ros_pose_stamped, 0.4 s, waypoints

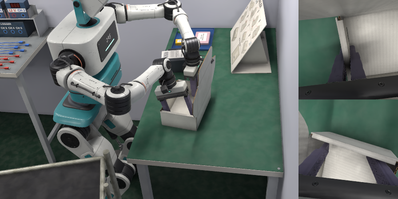R 474 -116 34, 29 -11 -95, -96 -2 -29, 89. L 486 91 15, 1 0 -100, -10 -99 0, 9. Base. Camera 814 -1303 1118, -29 73 -61, 95 28 -12
right_pose: {position: {x: 0.4742, y: -0.1161, z: 0.0337}, orientation: {x: -0.701, y: 0.695, z: -0.144, w: 0.065}}
right_gripper: {position: 0.0894}
left_pose: {position: {x: 0.4855, y: 0.0911, z: 0.0150}, orientation: {x: 0.999, y: -0.051, z: 0.006, w: 0.002}}
left_gripper: {position: 0.0090}
base: {forward: 0.0000, left: 0.0000, turn_left: 0.000}

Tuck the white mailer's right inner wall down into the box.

right_pose: {position: {x: 0.4761, y: -0.1156, z: 0.0297}, orientation: {x: -0.703, y: 0.693, z: -0.148, w: 0.062}}
right_gripper: {position: 0.0897}
left_pose: {position: {x: 0.4850, y: 0.0931, z: -0.0010}, orientation: {x: 0.998, y: -0.058, z: 0.001, w: 0.002}}
left_gripper: {position: 0.0000}
base: {forward: -0.0004, left: -0.0001, turn_left: 0.000}
